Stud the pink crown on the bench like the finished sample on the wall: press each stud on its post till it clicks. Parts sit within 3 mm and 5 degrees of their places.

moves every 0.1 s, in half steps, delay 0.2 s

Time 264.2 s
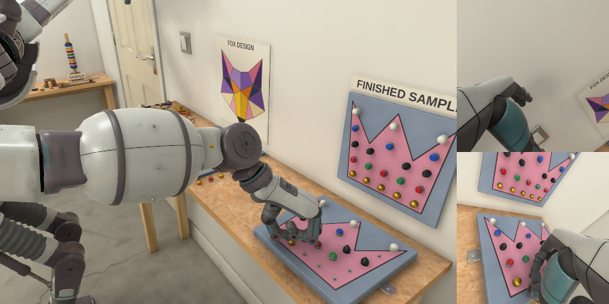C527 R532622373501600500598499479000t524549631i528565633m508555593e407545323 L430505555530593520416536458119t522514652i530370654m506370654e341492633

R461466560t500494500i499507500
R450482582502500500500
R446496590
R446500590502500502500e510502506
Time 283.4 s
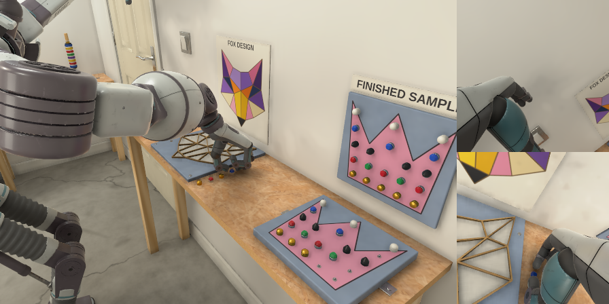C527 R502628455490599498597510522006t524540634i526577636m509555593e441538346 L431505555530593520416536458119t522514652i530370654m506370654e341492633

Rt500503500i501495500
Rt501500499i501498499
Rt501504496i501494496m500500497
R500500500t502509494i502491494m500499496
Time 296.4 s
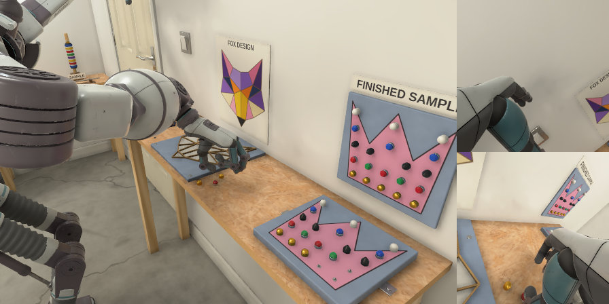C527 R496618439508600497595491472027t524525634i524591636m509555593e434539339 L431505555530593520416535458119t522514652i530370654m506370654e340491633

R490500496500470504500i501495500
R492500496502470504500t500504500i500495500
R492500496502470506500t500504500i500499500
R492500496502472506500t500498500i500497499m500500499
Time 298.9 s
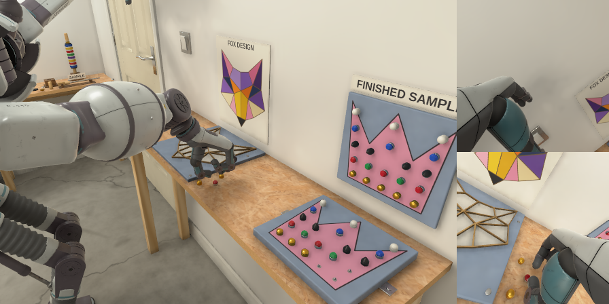C527 R490624440500600500592500539007t524539633i527578635m508555593e417541328 L431505555530593520416536458119t522514652i530370654m506370654e340491633

R500516500t500502500i500499500
R500508500t500505500i500495500
R500506500
Rt500504500i500495500
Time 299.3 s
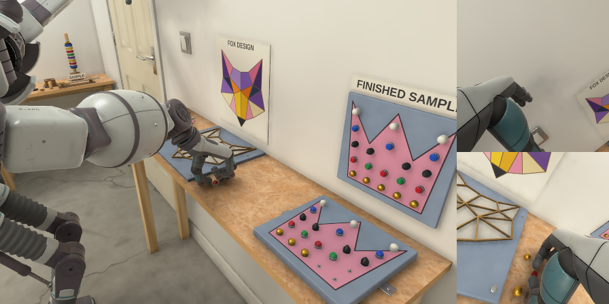C527 R490629440500600500592500539006t524540633i527578635m508555593e419541329 L431505555530593520416536458119t522514652i530370654m506370654e340491633

Rt500498500i499500500
Rt500501499i500497499m500500499
Rt501505497i501494497m500499496
R500498498t501509496i502491495
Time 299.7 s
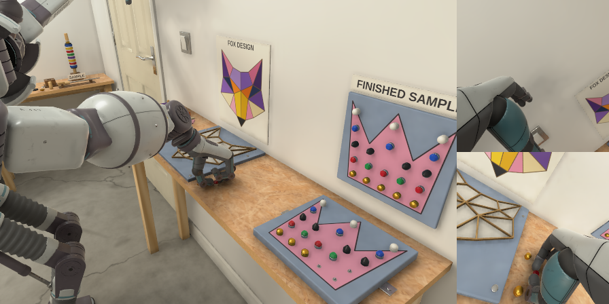C527 R490629440500600500592500539002t524542633i527574635m508555593e419541329 L431505555530593520416536458119t522514652i530370654m506370654e340491633

R500488500m500500496
R502474498t501508497i501492496m500500496
R510458490500502500500t501505498i501495498m500500496
R519452479502504500500t501504499m500500496
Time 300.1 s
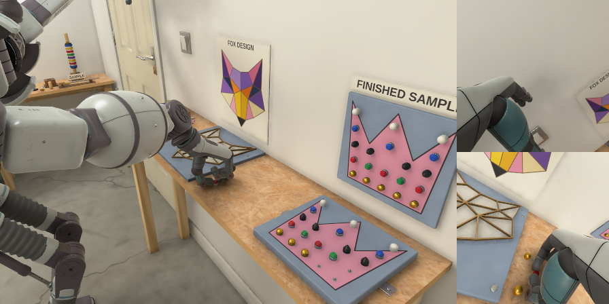C527 R490628440500600500592500539000t524543632i527573635m508554588e418541328 L431505555530593520416536458119t522514652i530370654m506370654e340491633

R534462458500508500500i501496498m500500496e471506485
R547476438500512500500m500500496e469508485
R557488427500516500500e471506487
R563494421500516500500m500501497e476504491
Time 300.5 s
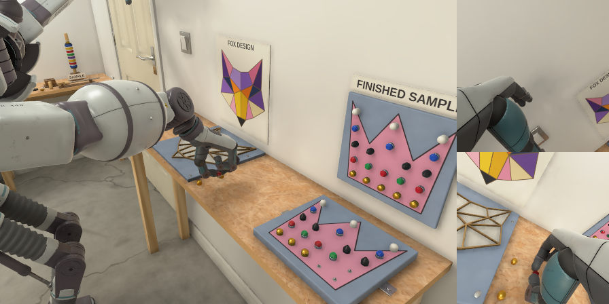C527 R495619433500600500594500535000t524543633i527573635m509554583e412542325 L431505555530593520416535458119t522514652i530370654m506370654e341492633

R563500419500516500500t500505498i500495498
R563502419500518500500m500502498
R561504419498518500500t501506498i501494497
R563498421498516498500t501507497i501493496
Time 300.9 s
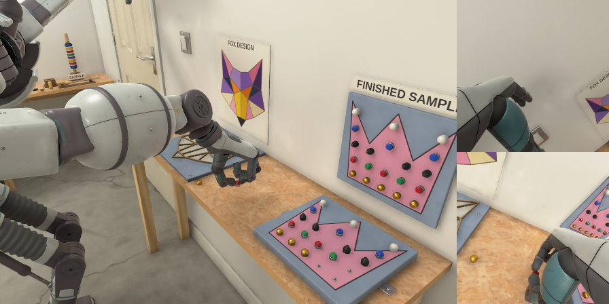C527 R509618416500600501597500523000t524543633i527573635m509555579e408542324 L431505555530593520416536458119t522514652i530370654m506370654e340491633

R561498419498516498500t501508497i501492496
R561500419498516500500t501509496i502491495
R563500421500516500500t501510495i502490494e506504506
R563500421500516498500
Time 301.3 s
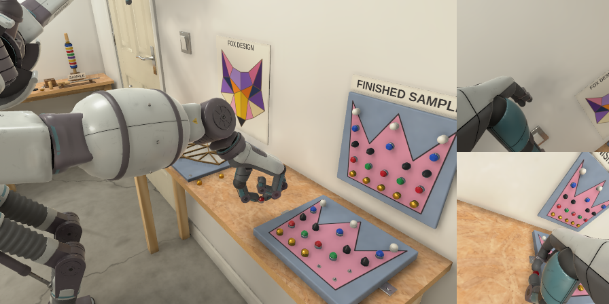C527 R522618398499600500599501510001t524543633i527573635m509556578e408541324 L431505555530593520416536458119t522514652i530370654m506370654e340491633

R563500419498518498500t502511495i502489494
R561502419498518498500
R561500421498516498500
R561500421498516498500
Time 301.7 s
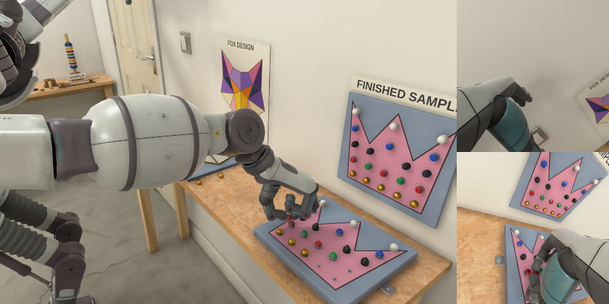C527 R536618380499600500600501498001t524543633i527573635m509556578e412541325 L431505555530593520416536458119t522514652i530370654m506370654e340491633

R559500425500516500500
R555500432498514498500
R546506442498512498500
R536512454498510498500
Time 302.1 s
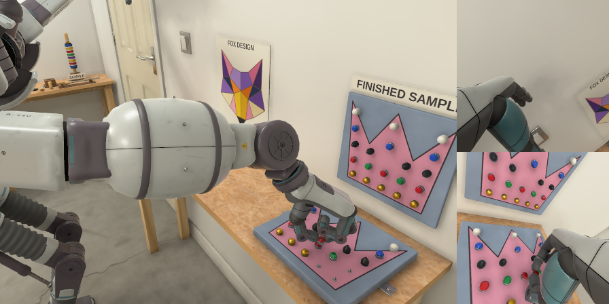C527 R549618363499600501599501486001t524543633i527573635m509556578e418540328 L431505555530593520416536458119t522514652i530370654m506370654e340491633

R525516469498506498500
R513518483
R504512494500502500500t502509496i502490495
Rt501506498i501493497
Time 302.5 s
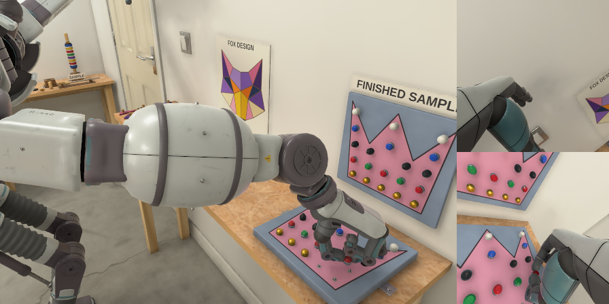C527 R556621354500600500598500480001t524543633i527573635m509556578e422540331 L431505555530593520416536458119t522514652i530370654m506370654e340491633

Rt501505498i501495497
R500498500498500498500
hold
R500500500500500500500
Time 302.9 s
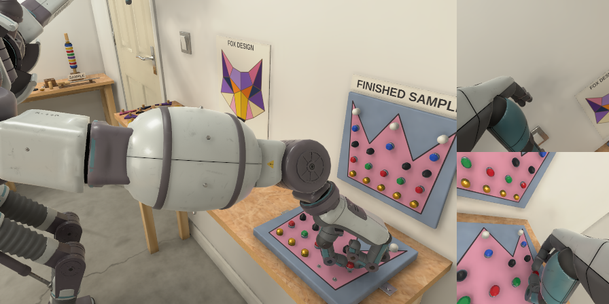C527 R556621354500600500598500479001t524543633i527573636m509556578e422540331 L431505555530593520416536458119t522514652i530370654m506370654e340491633

hold
hold
R502502502
R502504502
R500506502
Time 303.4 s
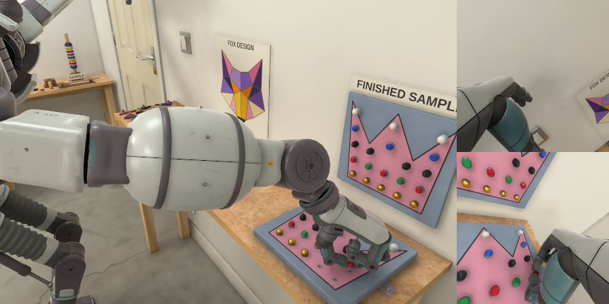C527 R556621354500600500598500479001t524543633i527573635m509556578e422540331 L431505555530593520416536458119t522514652i530370654m506370654e340491633

R500508500
R500510500
R500510500
R500508500
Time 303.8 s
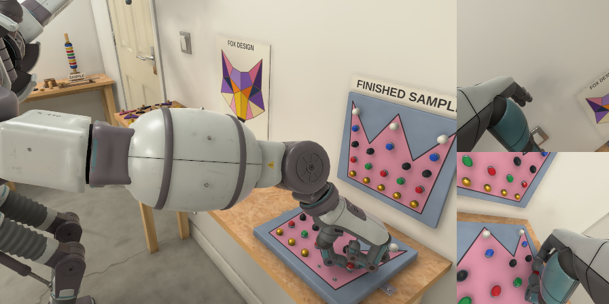C527 R556623354500600500598500479001t524543633i527573635m509556578e423540331 L431505555530593520416536458119t522514652i530370654m506370654e340491633

hold
Rt501506498i501493497
Rt501507498
Rt501506498i501494497
R500500500t500502499i500498499
Rt500499500i500501500
R500498500
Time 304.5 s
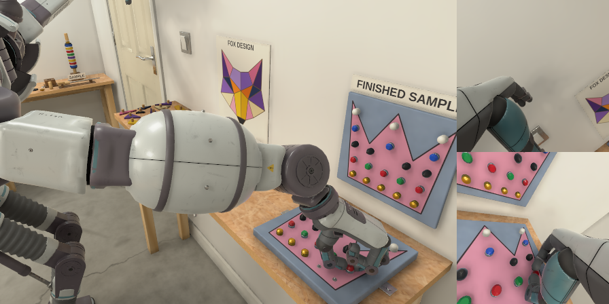C527 R556624354500600500598500479001t524543633i527573635m509556578e423540332 L431505555530593520416536458119t522514652i530370654m506370654e340491633

Rt500499500i500501500
R500500500t500498500i500501500
Rt500496500i499503500
R500500500i499504500m500500502
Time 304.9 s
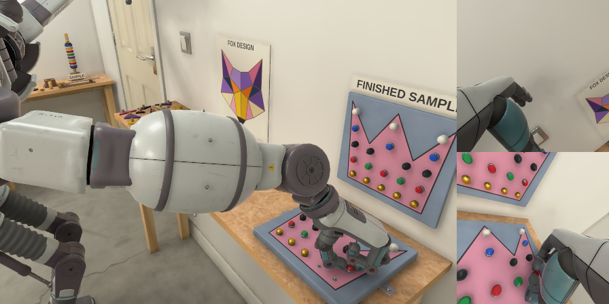C527 R556623354500600500598500479003t524542633i527574635m509556578e423540331 L431505555530593520416536458119t522514652i530370654m506370654e340491633

R500496500m500499507
R500490500m500498509
R500486500t500503500i500498500m500499512
R500484498t500506500i501495500
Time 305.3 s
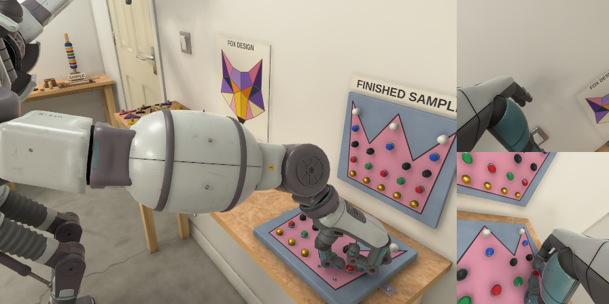C527 R556623354500600500598500479008t524539633i526578635m509555583e423540331 L431505555530593520416536458119t522514652i530370654m506370654e340491633

R500484496
R500488496i501495500
R500494496t500502500i500495500
R500500498t500502500i500495500
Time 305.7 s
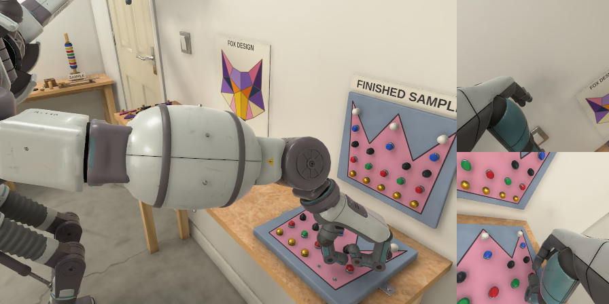C527 R556620354500600500598500479000t524544633i527574636m509555593e422540331 L431505555530593520416536458119t522514652i530370654m506370654e340491633

Rt500503500i501495500
R500504500t500503500i501495500
R500506500t500504500
R500510500t500504500
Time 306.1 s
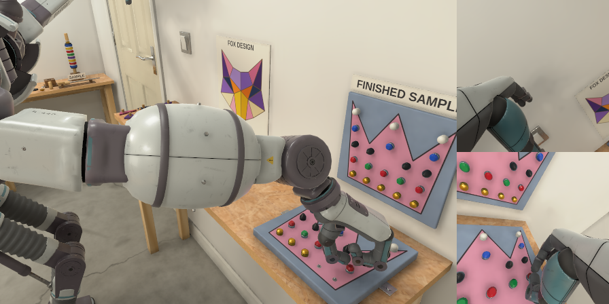C527 R556619353500600500598500479000t524546633i528567636m509555593e422540331 L431505555530593520416536458119t522514652i530370654m506370654e340491633

R500516500t500504500
R500522500t500501499i500497498m500500499
R498530500t500502498i500496498m500500497
R498540498t501505497i501494497m500499496
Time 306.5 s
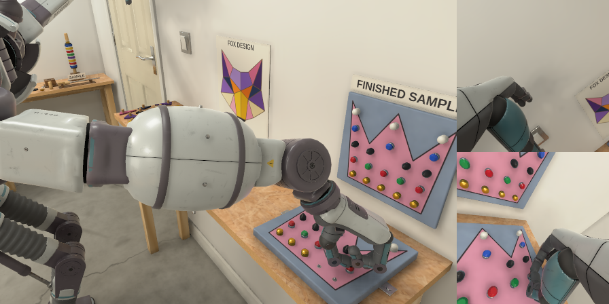C527 R556621353500600500598500479000t524549633i528565635m509555593e422540331 L431505555530593520416536458119t522514652i530370654m506370654e340491633

R498544498t501507497i501492497m500500496
R498542498i501492498m500500496
Rt502507499m500500496
Rm500500496
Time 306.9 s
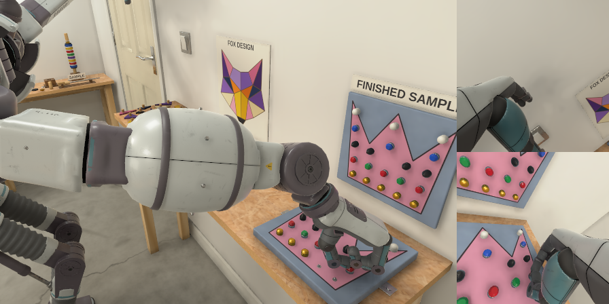C527 R557622353502600500598499479000t524549631i528565632m509555588e423540331 L430504556530593520416536458119t522514652i530370654m506370654e340491633

hold
R498538498m500500496
R498522498
R496502500t502506499i501493499
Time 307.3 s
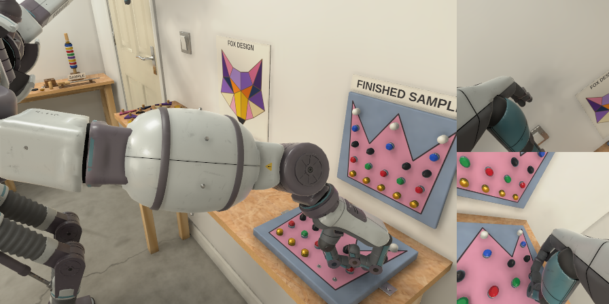C527 R557622353501600501598499479000t523549631i528565632m509555584e423540331 L430505556530593520416536458119t522514652i530370654m506370654e340492633

R487482515498496502500t501502500i500498500m500500501
R473466535500494500500t501495500i499507501m500498505
R457464562500490500500t500490501i498513501m500500509
R446482582500488500500t500490502m500501506
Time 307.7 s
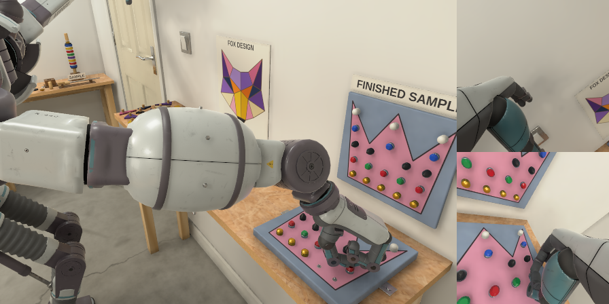C527 R555620355500600500598500481000t524549632i528565634m509554582e420540329 L432505555530593520416535458119t522514652i530370654m506370654e340492633

R442496591500486500500t500494501m500501505
R442502593500484502500
R442502591500486502500i500501500m500500503
R442502593502486502500
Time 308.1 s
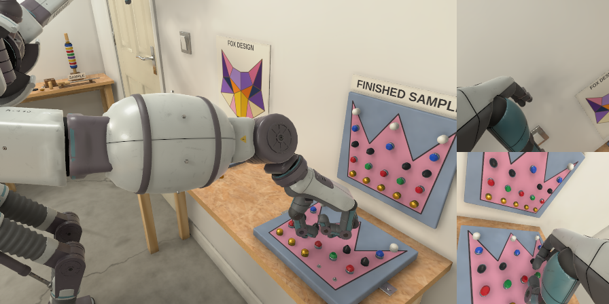C527 R543616373501600499600499490006t524539634i526577635m509554590e414540326 L431505555530593520416536458119t522514652i530370654m506370654e340491633

R440502593502484502500
R440498591502484502500e496504500
R440500591502486502500e500504502
R440502591500486502500e504502504
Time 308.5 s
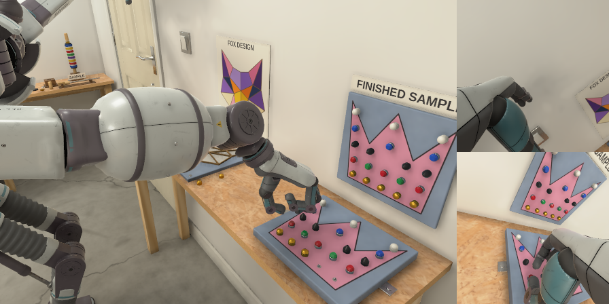C527 R530616393501600499600499501007t524539633i526578635m509554593e412540325 L431505555530593520416536458119t522514652i530370654m506370654e340492633

R442500591500486502500e510500508
R442502591502484502500e514500507
R442500593502484500500e519500511
R440502591500486500500
